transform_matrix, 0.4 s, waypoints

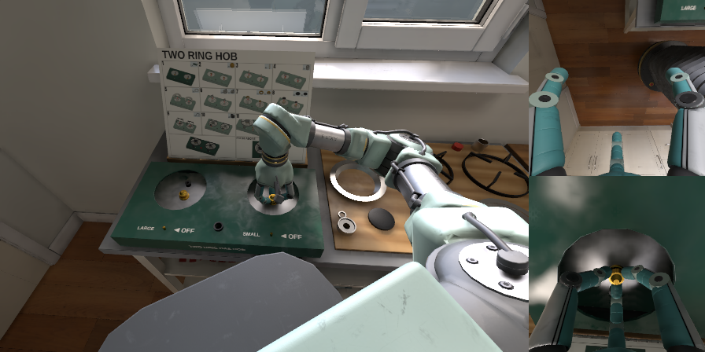R 424 -216 41, 0 0 -100, 77 63 0, 18, tips 0 -17 146, 14 9 146, -15 8 147. L 419 370 285, 0 0 -100, 0 -100 0, 142, tips 0 82 147, 71 -41 147, -71 -41 147. Base. Head -25 49. Camera 96 -33 559, 59 -28 -75, -43 -90 0
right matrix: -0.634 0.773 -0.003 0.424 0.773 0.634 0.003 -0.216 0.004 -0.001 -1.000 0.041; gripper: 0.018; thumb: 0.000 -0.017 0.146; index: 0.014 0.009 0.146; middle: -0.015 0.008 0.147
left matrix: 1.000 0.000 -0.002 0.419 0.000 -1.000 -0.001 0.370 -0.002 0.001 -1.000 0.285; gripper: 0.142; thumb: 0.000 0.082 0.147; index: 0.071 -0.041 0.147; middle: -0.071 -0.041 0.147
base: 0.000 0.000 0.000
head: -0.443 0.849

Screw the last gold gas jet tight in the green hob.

right matrix: -0.966 0.259 -0.006 0.424 0.259 0.966 -0.001 -0.216 0.006 -0.003 -1.000 0.049; gripper: 0.024; thumb: 0.000 -0.021 0.147; index: 0.017 0.010 0.146; middle: -0.019 0.011 0.147
left matrix: 1.000 0.001 -0.001 0.419 0.001 -1.000 0.000 0.370 -0.001 0.000 -1.000 0.286
